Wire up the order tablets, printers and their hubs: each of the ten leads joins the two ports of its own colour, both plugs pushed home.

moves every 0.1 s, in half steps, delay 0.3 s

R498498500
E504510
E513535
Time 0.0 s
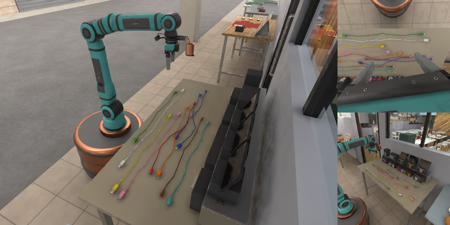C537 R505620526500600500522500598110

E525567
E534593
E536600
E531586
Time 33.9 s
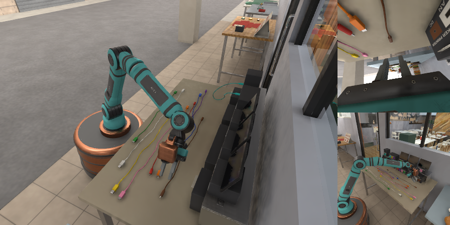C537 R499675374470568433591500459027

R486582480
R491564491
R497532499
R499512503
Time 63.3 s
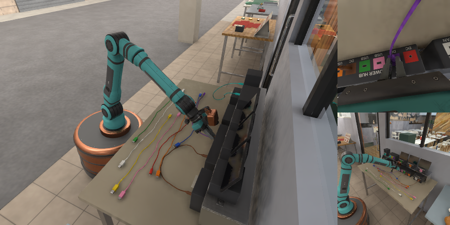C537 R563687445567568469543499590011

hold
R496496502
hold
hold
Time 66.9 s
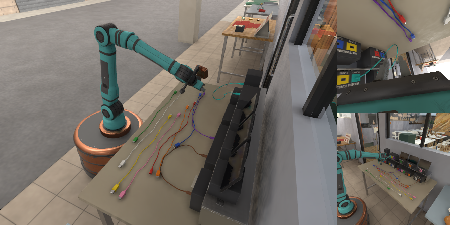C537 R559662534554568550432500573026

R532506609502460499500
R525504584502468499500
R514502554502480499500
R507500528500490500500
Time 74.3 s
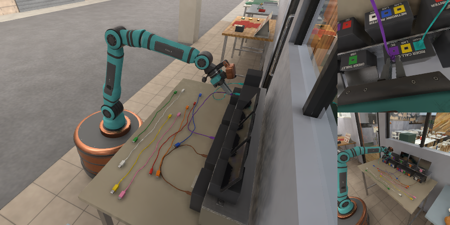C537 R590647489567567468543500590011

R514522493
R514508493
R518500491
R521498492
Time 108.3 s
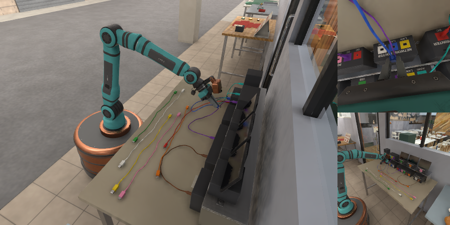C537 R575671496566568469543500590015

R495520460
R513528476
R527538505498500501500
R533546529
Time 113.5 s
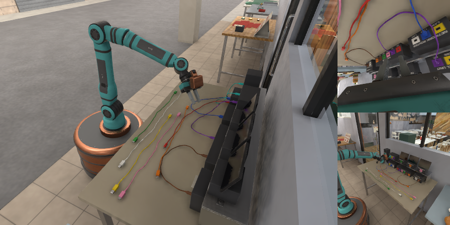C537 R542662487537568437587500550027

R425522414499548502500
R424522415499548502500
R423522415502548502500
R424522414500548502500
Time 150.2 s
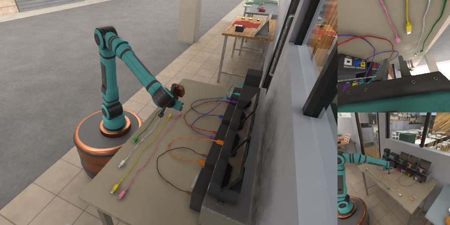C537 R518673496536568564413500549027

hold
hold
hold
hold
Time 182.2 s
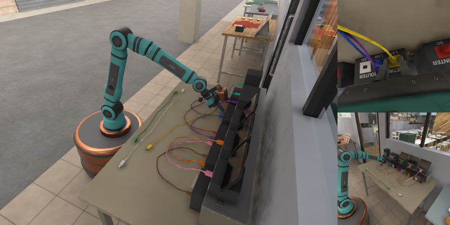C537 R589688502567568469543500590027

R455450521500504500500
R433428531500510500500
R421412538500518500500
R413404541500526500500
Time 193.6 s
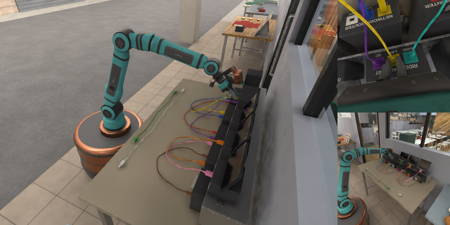C537 R602656496567567469542500591015

hold
hold
hold
R498498501499500498512
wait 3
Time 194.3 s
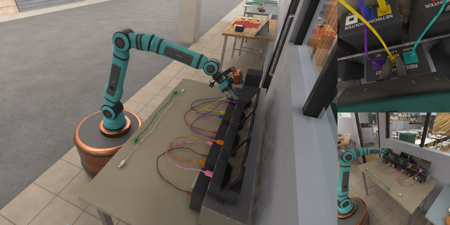C537 R602656496567567469542500591019

R489490505
R475476513
R450460525500496500500
R423450538500490500500
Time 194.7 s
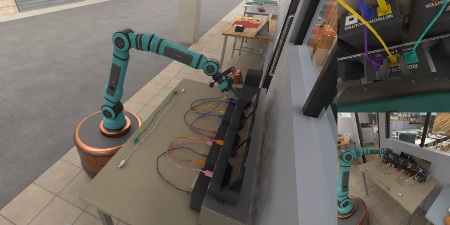C537 R602656496568567469542500591027

R399456548500480500500
R384474554501470502500
R381492559501462502500
R385504566501456502500
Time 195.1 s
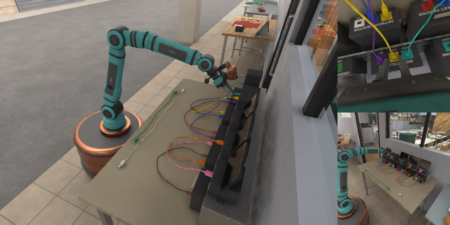C537 R593650501569567471538500592027

R397512573500454500500
R411518577500452500500
R425526580500452502500
R438530583502452502500
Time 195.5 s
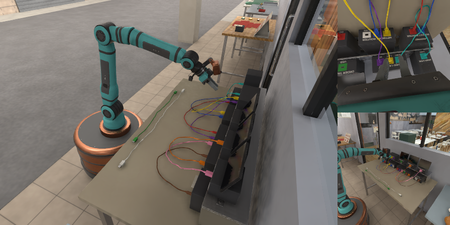C537 R570649513574567490512501599027

R444532585502454502500
R448534583502452502500
R447534584500452502500
R449536584500452500500
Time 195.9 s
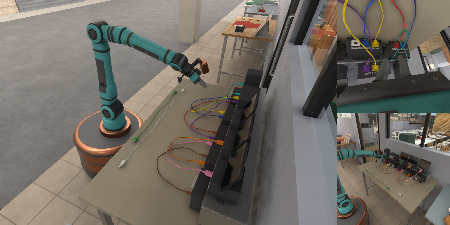C537 R558654528573567512484501599027

R449534585502452501500
R448532585502452501500
R448534584501452503500
R448534585501452503500
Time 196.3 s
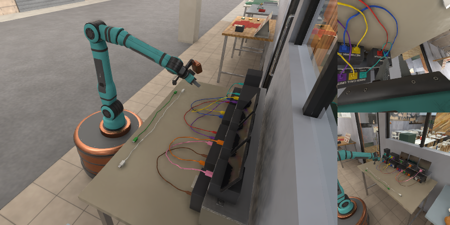C537 R550660541568567529459501591027

R449536584501452503500
R448536584500452503500
R448536583501454501500
R449532580501454501500
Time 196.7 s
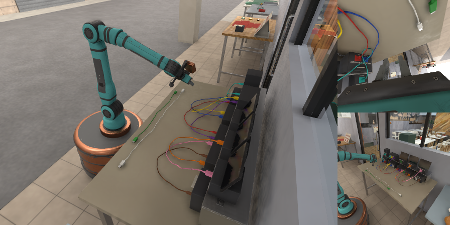C537 R540667558554568549432501573027

R455528572501460502500
R466522556500468503500
R477514535500478500500
R487506518
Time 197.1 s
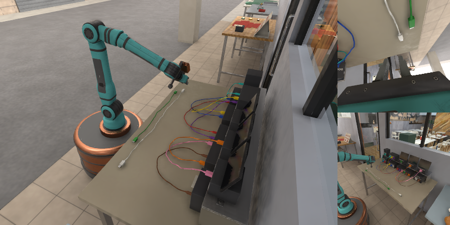C537 R531673572539568562415501552027

hold
hold
hold
hold
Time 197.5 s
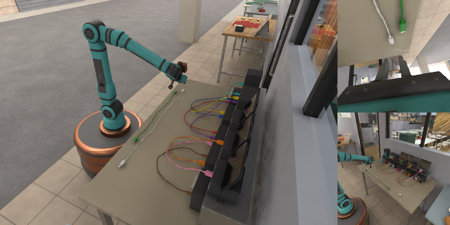C537 R528675576533568565410501544027

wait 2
R502518508
R506542517499500503500
R511572523
R512588525
R507584519
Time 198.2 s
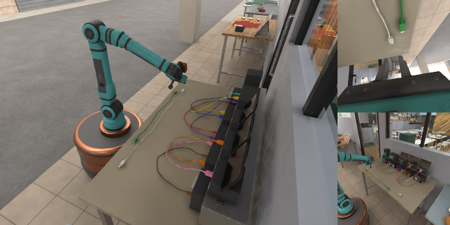C537 R529676577533568566410501544027

R503566512
R500536504
hold
hold
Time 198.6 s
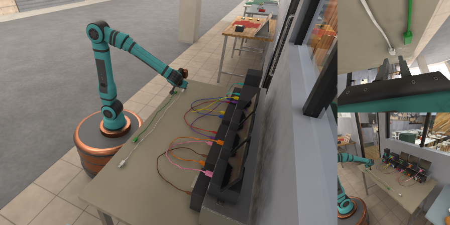C537 R531692581532569565410499544027

hold
R498498501500500500473
hold
hold
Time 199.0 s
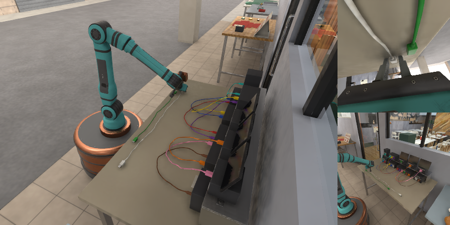C537 R531695581532569565410500544027

hold
R498494501
R498474501500506500500
R498448501500514500500
R499412498500526500500
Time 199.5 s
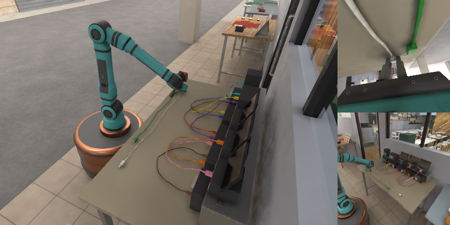C537 R531695581532569565410500544015

R501388493499534498500
R508384477499542498500
R514396460501546497500
R526424435502548499500
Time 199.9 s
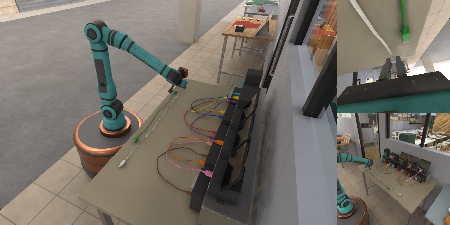C537 R531682581540569561417499555015

R531446417500548500500
R537468405499548499500
R536478397498548499500
R539486395498548499500
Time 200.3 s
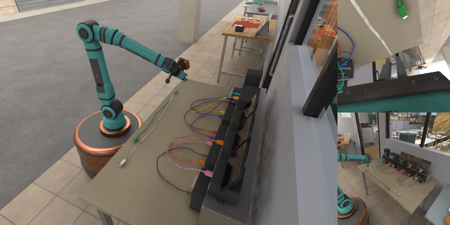C537 R534668573554568549433499574015

R538490392498548499500
R540494392498548499500
R537498392498548499500
R540500391498548499500
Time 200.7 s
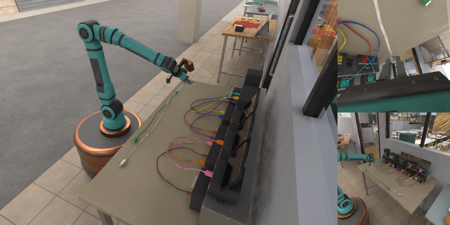C537 R541664555566568532458499591015

R539498392498548499500
R538500391498548500500
R538500391498548500500
R540500391498548500500
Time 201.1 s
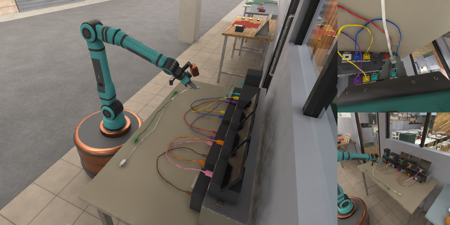C537 R548664535572568511486499599015

R540500390498548500500
R543502384498548500500
R544506380498544500500
R549518379498534501500
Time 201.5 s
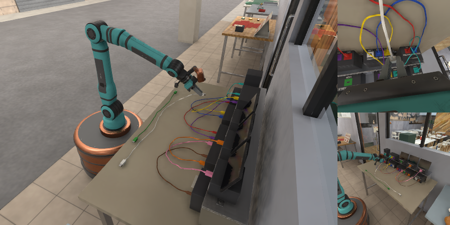C537 R556664513571569487519499598015

R551528390497522499500
R547534417497512499500
R539534448
R523522479
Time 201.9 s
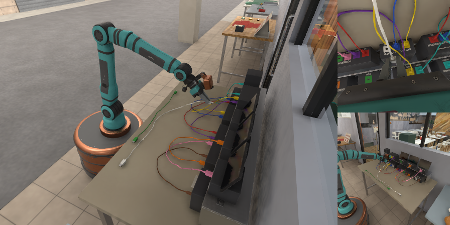C537 R565667492567569471540499592015

hold
hold
hold
hold
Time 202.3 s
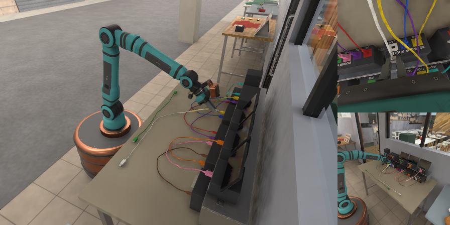C537 R571671485566568469542500591015

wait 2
R503522501500502500500
R506548499
R512570497
R513570494
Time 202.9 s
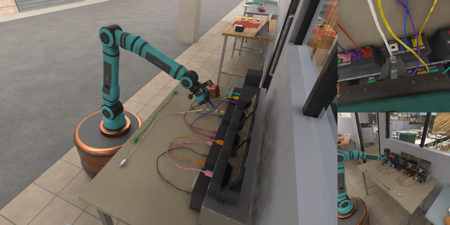C537 R571672485566568469542500591015

R513556494
R513542494
R513524494
R514510493
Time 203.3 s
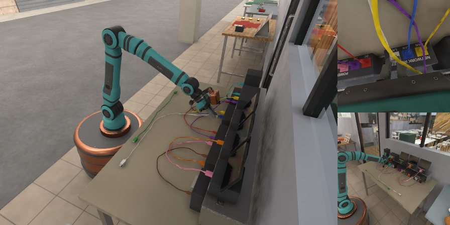C537 R573685484566568469543500590015

R518500491
R523498492
R524496491
R524496491
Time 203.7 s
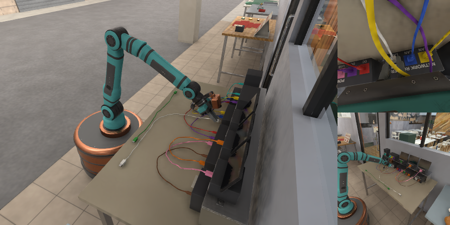C537 R575688483566568469543500590015

R522498490
R520498491
hold
hold
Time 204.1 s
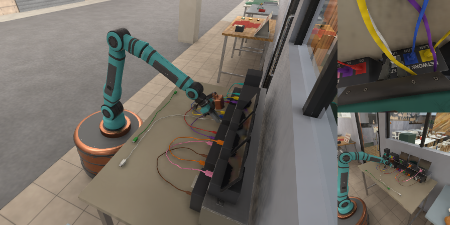C537 R579688482565569469543500590015

R505500497
R496500502
hold
hold
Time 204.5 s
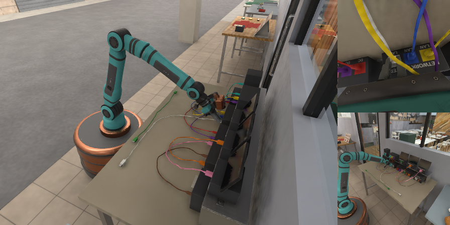C537 R580688481565570469543500590015

R496498502
hold
hold
hold
hold
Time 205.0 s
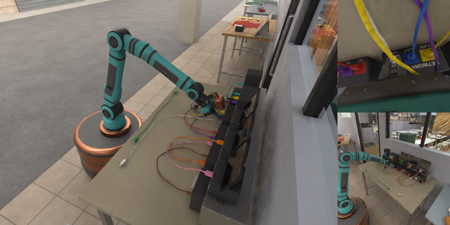C537 R580688481566568469543500590015

R496498502500500500512
hold
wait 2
R492490506
R477474513
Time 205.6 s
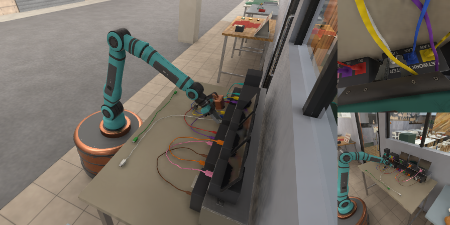C537 R579688481566568469543500590027

R455450521498502501500
R433426532498508501500
R419410539500514500500
R412402543500520500500
R406404536500528500500
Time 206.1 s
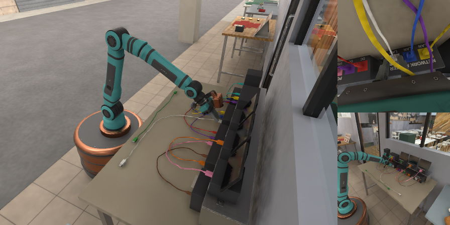C537 R576685483566568469543500590027

R397412521500534500500
R389428496500540500500
R381452466500544500500
R380476439498546501500
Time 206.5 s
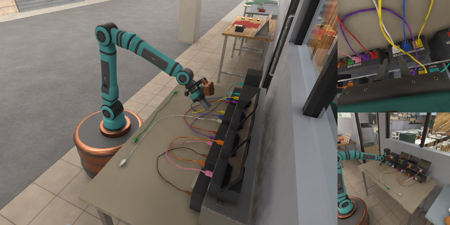C537 R561669490562568461553500585027

R380494422499546501500
R383504414500546503500
R384506412500546500500
R383506412500548500500
